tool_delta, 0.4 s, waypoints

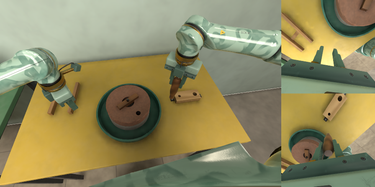R 145 405 336, 0 100 0, 87 0 -50, 31. L -271 442 260, 0 100 0, 64 0 -77, 31. Base. Head -15 55. Camera 1404, 0 82 57, 100 0 0

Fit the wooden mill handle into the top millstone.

R419446483500500500469 L460482496500499500500 B500500500
